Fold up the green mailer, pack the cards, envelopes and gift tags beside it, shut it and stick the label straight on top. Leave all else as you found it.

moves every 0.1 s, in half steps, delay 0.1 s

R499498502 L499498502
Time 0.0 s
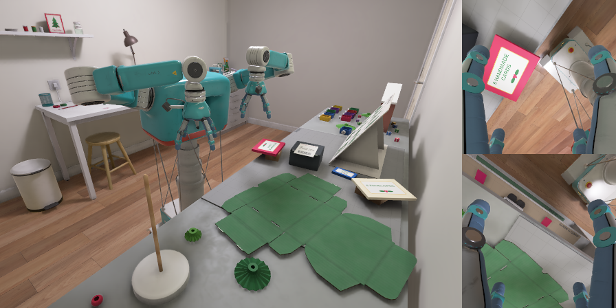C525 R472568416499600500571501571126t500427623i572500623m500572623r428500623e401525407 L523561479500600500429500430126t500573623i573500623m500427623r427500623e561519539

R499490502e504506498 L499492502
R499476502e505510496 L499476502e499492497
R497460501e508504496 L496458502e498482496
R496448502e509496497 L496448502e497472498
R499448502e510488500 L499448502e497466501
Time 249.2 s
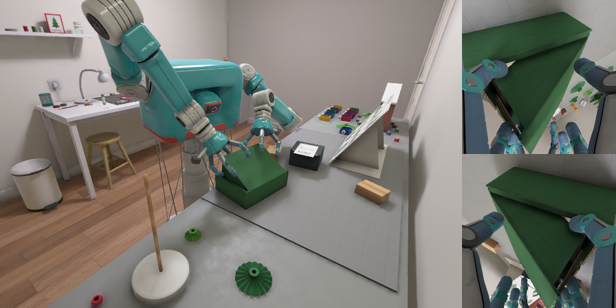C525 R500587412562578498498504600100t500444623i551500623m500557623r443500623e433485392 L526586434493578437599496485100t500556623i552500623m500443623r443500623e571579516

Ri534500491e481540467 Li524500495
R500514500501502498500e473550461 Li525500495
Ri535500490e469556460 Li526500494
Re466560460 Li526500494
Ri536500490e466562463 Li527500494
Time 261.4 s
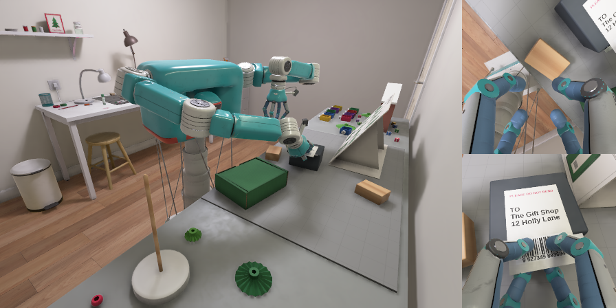C525 R570595452549564560526554420013t500483624i520500623m500509624r490500624e474547409 L546569487500600500588500452043t500528623i529500623m500472623r472500623e594528540

Rm500494499r506500499
Rt500503499i497500499m500496498r504500498
Rt500507497i492500497m500492495r508500495
Rt500510495i487500494m500487491r513500491
Rt500511495i486500494m500486491r514500491
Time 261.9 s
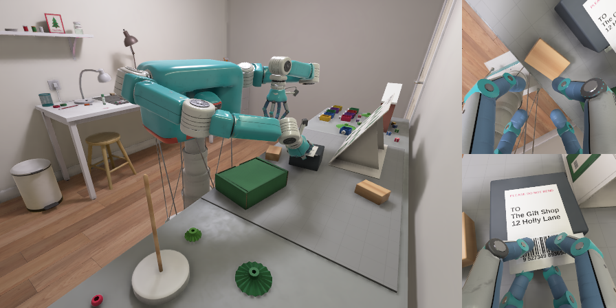C525 R570595452549564560526554420008t500484623i518500623m500506624r492500624e474546409 L546569487500600500588500452043t500528623i529500623m500472623r472500623e594528540

R499500502t500509496i487500494
hold
hold
hold
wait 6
R499488502
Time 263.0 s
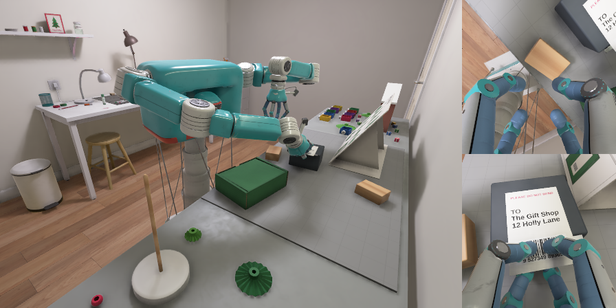C525 R570594452549563560526555420004t500488622i515500622m500505623r493500623e474546409 L546569487500600500588500452043t500528623i529500623m500472623r472500623e594528540

R500470503
R502450507t500504498i492500496
R503438508i495500498
R505434510t500501499i497500499m500488493r511500494
R508436512t500499500i500499500m500491495r509500495
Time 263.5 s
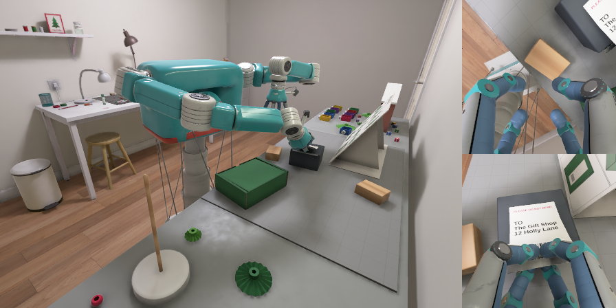C525 R571584454549564559526554420000t500491620i510500620m500505623r493500623e475539408 L546569487500600500588500452043t500528623i529500623m500472623r472500623e594528540

R506446511
R505458510
R503474505t500502500i499500500m500490495r510500495
R500490503
Ri499499500
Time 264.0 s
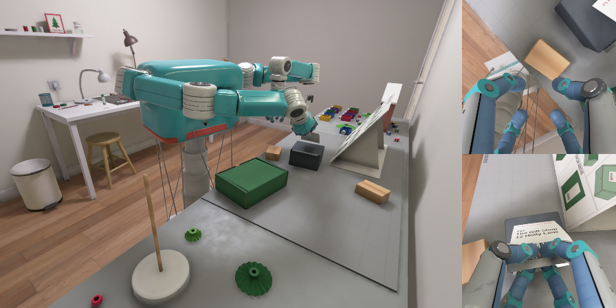C525 R573574456549564559526554420001t500491621i511500620m500505623r493500623e476533409 L546569487500600500588500452043t500528623i529500623m500472623r472500623e594528540

Rt500502499i498499499m500489494r511500494
Ri497499499
Ri497499499
Rt500502499i497499499e497518500
R497498500499502502500i497499499
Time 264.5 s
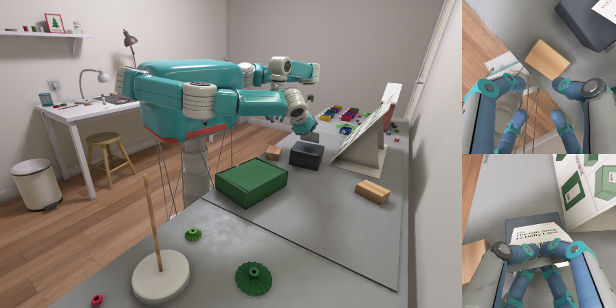C525 R573574456549564559526554420000t500491621i511500621m500505623r493500623e476535409 L546569487500600500588500452043t500528623i529500623m500472623r472500623e594528540

R487494494495516512500i497499499e491488486
R471488485490532523500i497499499
R454482476489542528500i498499499
R444482470489546528500i497499498m500488493r512500494
R439484466491550526500t500503498i496499497m500486492r513500493
